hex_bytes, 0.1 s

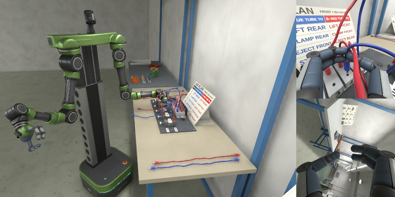R -521 523 658, 87 16 -46, 32 -91 28, 24, tips 0 -21 130, 12 20 130, -12 20 131. L 273 669 1424, 88 5 -47, -48 14 -87, 0, tips 0 9 129, 12 -6 130, -12 -7 131. Base. Camera 804, 0 40 91, 100 0 0

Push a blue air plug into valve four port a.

800800800800800800CED8008008008008008008008008007DA80F8037FF85D818FF6800800800800800800800800800800800800
